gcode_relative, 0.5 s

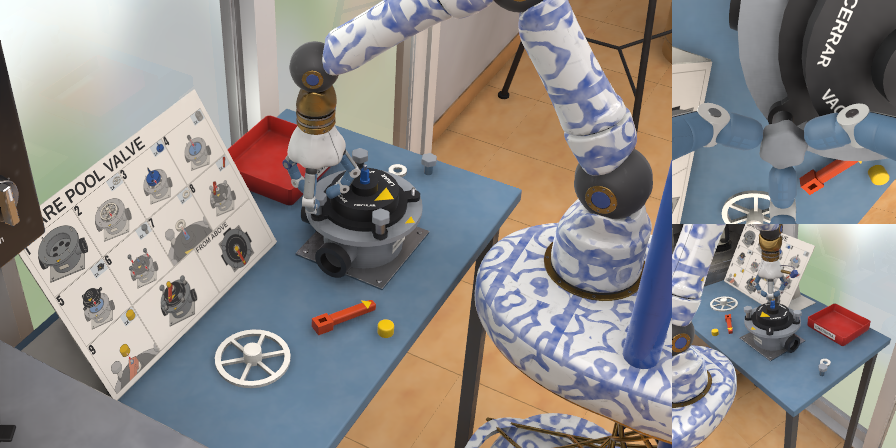R 494 122 126, 0 -1 -100, -98 21 0, 28, tips 0 -23 132, 19 11 132, -19 10 132. Base. Camera -188 1262 1195, 38 -66 -64, -87 -49 0

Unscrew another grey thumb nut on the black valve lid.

G91 G1 X-0.4 Y0.8 Z0.2 A0.5 B-0.3 C-63.2 S33.6
M100 (thumb) 0.0 -1.5 0.0
M100 (index) 1.2 1.4 0.0
M100 (middle) -2.2 1.3 -0.1
